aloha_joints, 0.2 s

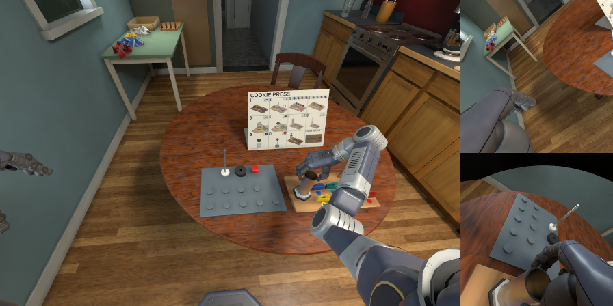R joints 24 46 17 59 26 -115 -102, 504 -350 886, 1 2 -100, 23 97 2, 52, tips 15 13 124, 23 80 126, 6 80 126, -10 41 66, -22 39 60. L joints 96 77 -40 122 91 -104 19, 323 369 1163, 0 0 -100, -100 0 0, 96, tips 15 12 123, 21 -106 124, 4 -106 125, -13 -107 122, -28 -104 102. Torso joints 610. Base. Camera 113 -5 1472, 68 -6 -73, -8 -100 0
[1.683, 1.349, -0.700, 2.130, 1.595, -1.816, 0.328, 1.00, 0.015, 0.012, 0.123, 0.021, -0.106, 0.124, 0.004, -0.106, 0.125, -0.013, -0.107, 0.122, -0.028, -0.104, 0.102, 0.412, 0.794, 0.299, 1.026, 0.449, -2.012, -1.787, 0.55, 0.015, 0.013, 0.124, 0.023, 0.080, 0.126, 0.006, 0.080, 0.126, -0.010, 0.041, 0.066, -0.022, 0.039, 0.060, 0.610, 0.000, 0.000, 0.000]

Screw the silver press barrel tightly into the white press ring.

[1.684, 1.346, -0.703, 2.131, 1.592, -1.816, 0.327, 1.00, 0.015, 0.012, 0.123, 0.021, -0.106, 0.124, 0.004, -0.106, 0.125, -0.013, -0.107, 0.122, -0.028, -0.104, 0.102, 0.546, 0.847, -0.011, 0.902, 0.654, -2.015, -1.866, 0.54, 0.015, 0.013, 0.124, 0.024, 0.081, 0.126, 0.006, 0.081, 0.126, -0.010, 0.041, 0.065, -0.021, 0.039, 0.059, 0.611, 0.000, 0.000, 0.000]
